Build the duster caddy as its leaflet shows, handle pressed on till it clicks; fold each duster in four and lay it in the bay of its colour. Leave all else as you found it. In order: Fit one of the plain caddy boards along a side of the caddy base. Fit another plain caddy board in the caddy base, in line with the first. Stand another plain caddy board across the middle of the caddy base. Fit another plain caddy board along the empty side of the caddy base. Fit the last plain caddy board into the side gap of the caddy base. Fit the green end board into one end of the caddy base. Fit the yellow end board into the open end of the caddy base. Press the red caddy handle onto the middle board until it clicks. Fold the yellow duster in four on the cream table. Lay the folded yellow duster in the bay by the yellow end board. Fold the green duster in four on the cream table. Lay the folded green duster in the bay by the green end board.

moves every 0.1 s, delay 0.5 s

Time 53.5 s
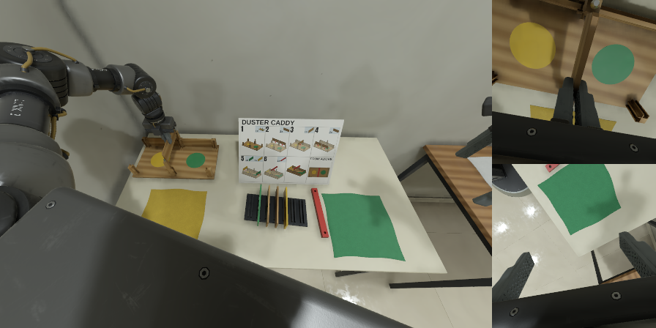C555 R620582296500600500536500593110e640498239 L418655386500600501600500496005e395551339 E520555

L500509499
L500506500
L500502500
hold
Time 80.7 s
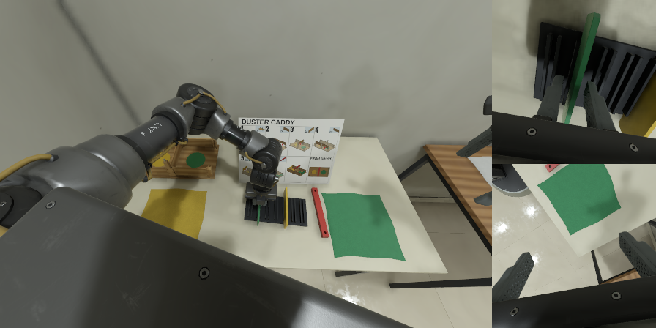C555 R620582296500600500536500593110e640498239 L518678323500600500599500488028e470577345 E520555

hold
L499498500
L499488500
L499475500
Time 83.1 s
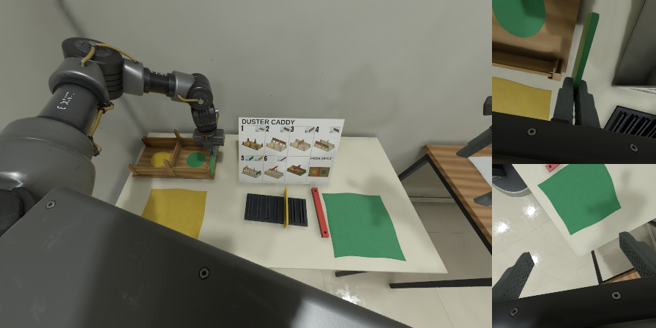C555 R620582296500600500536500593110e640498239 L469654371500600499600500495005e421554350 E520555

hold
hold
hold
hold
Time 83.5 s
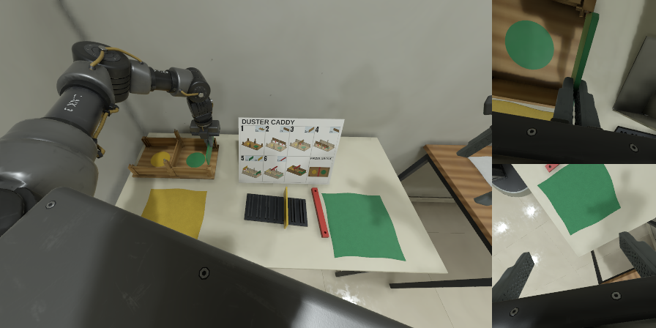C555 R620582296500600500536500593110e640498239 L463658385500600500600500496005e424556350 E520555

L500505500
L500510500500499500500
L500511499
L501510500
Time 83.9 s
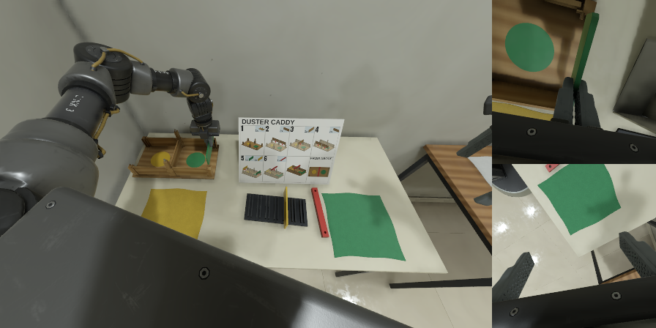C555 R620582296500600500536500593110e640498239 L463658385500600500600500496005e424556350 E520555

L500509500
L500509500
hold
hold
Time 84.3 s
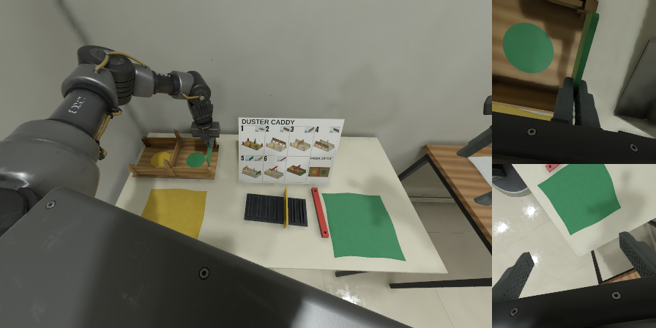C555 R620582296500600500536500593110e640498239 L463661385500600500600500497005e425558350 E520555

hold
L500510499
L500519499
L499524500
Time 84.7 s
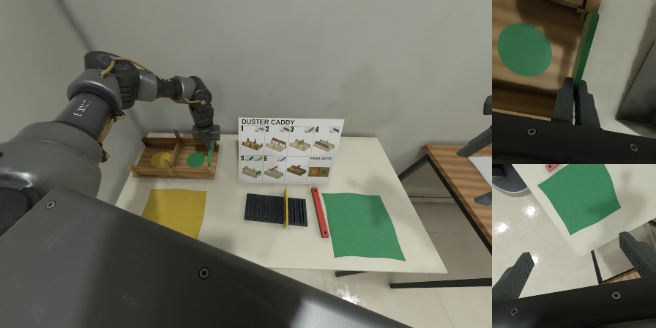C555 R620582296500600500536500593110e640498239 L463665385500600500600500497005e425561350 E520555

L499522500
L500518500
L500512500501500501519
hold
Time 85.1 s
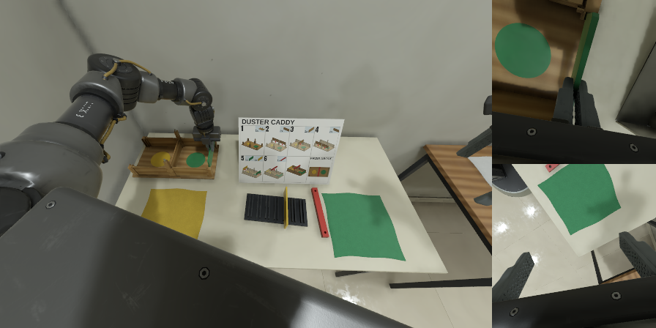C555 R620582296500600500536500593110e640498239 L463667385500600500600500497005e426562350 E520555

L500502499
hold
hold
hold
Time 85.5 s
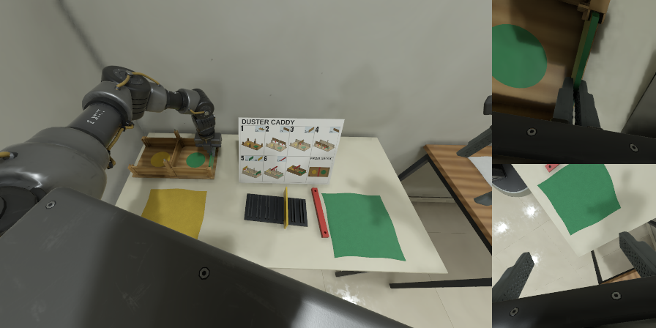C555 R620582296500600500536500593110e640498239 L463676385500600500600500497005e430569350 E520555

L500497500
L500486500
L501475498500500499504
L509472488
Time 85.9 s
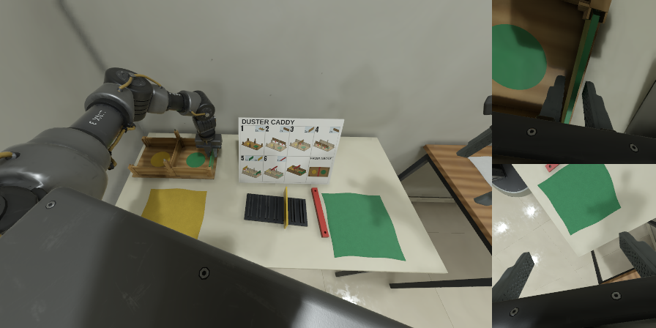C555 R620582296500600500536500593110e640498239 L463677385499600501600501497024e430569350 E520555

L517476475500501500500
L525486465e502489502
L530494458499501500500
L534498455499501500500
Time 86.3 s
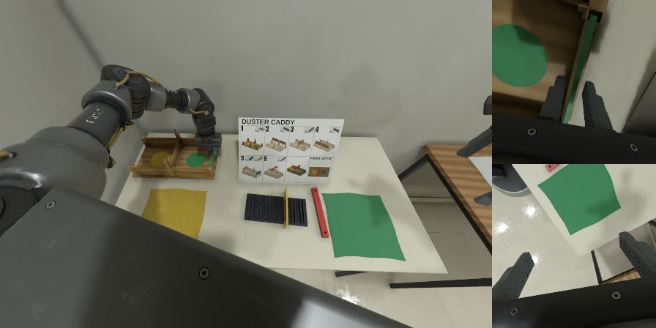C555 R620582296500600500536500593110e640498239 L463671384500600501600500497024e427566350 E520555

L534499455499501500500
L534499457499502500500
L535498459
L539498462500501500500
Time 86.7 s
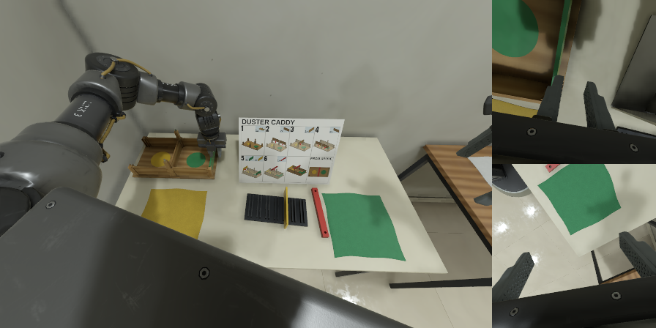C555 R620582296500600500536500593110e640498239 L472665373500600501600500496028e426561350 E520555

L541499464500501500500e542504501
L543499466
L546498469500501500500
L548498472499502500500
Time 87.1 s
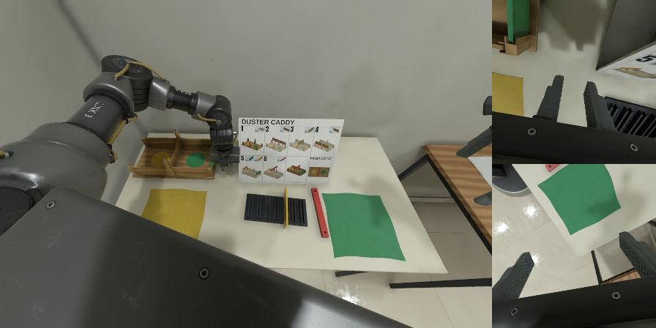C555 R620582296500600500536500593110e640498239 L488664352500600501600500494028e436564351 E520555

L549498475
L549498477500501500500
L551498479500502500500
L551498479e550499481
